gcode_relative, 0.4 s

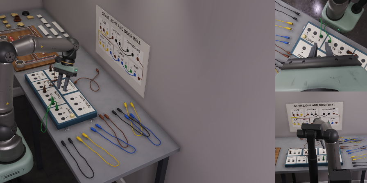R 359 56 143, -40 -28 -87, -57 82 0, 26. Base. Camera -153 -1265 1168, 49 64 -59, 83 -55 9

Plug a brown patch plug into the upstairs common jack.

G91 G1 X2.7 Y1.8 Z7.8 A1.3 B-2.0 C0.0 S25.6
